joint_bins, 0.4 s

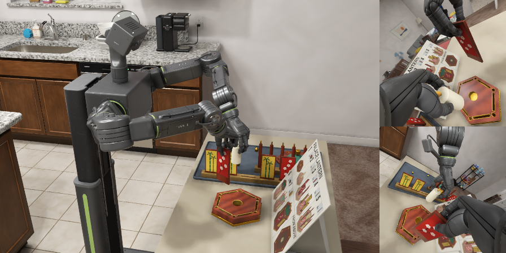R joints 126 59 -119 109 119 -52 -20, 491 -188 302, 0 0 -100, 50 86 0, 2, tips 13 31 104, 18 45 105, 2 44 105, -8 34 56, -18 33 50. L joints 106 22 -103 101 76 -53 48, 518 -49 244, -1 0 -100, -76 64 1, 30, tips 14 -18 104, 19 -61 105, 4 -61 105, -8 -34 56, -18 -33 50. Torso joints 770. Base. Camera 669 -1398 979, -22 88 -43, 97 23 -2

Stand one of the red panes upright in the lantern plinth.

128 128 128 128 128 128 128 0 128 128 128 128 128 128 128 128 128 128 128 128 128 128 128 104 107 116 110 96 140 144 49 128 128 128 128 128 128 128 128 128 128 128 128 128 128 128 128 128 128 128
